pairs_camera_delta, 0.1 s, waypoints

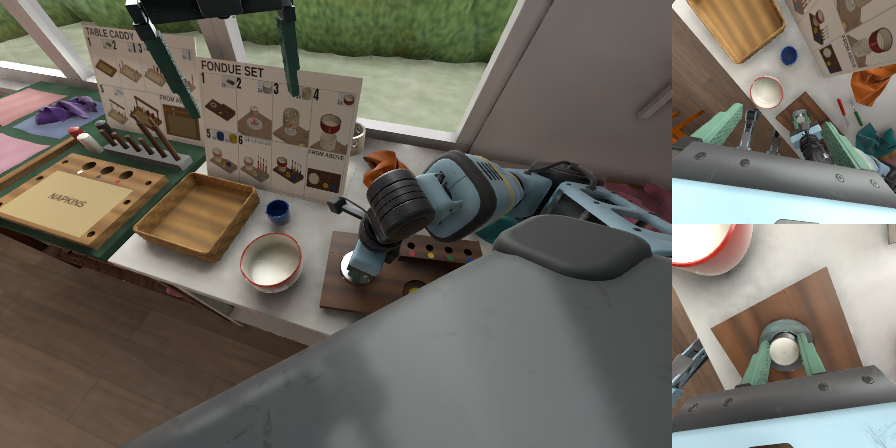R 45 82 469, -18 51 84, 36 -76 54, 37. L -110 -156 268, 0 58 82, 90 -35 25, 110. Base. Head -26 54. Camera 472, 0 -58 -81

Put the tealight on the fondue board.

R: position x=+0 y=+3 z=+5 rotation rx=+0.1 ry=+0.3 rz=-0.1 grip=+11 | L: position x=+0 y=-1 z=+2 rotation rx=-0.3 ry=-0.1 rz=-0.1 | base forward=+0 left=+0 turn_left=+0.0 | head pan=+1.0 tilt=-0.5
